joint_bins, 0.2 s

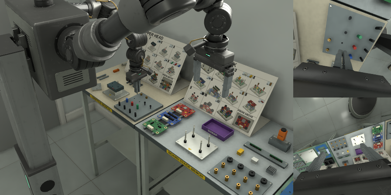R joints -6 125 9 120 -72 31 129, 359 -506 1312, 0 0 -100, 0 100 0, 110. L joints 81 12 -116 91 -62 -9 -92, 484 107 947, 1 0 -100, -99 -16 -1, 5. Torso joints 930. Base. Camera -247 -1032 1774, 48 69 -54, 82 -58 -1

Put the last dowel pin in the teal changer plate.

128 128 128 128 128 128 128 255 133 146 133 152 120 124 154 0 128 128 128 128
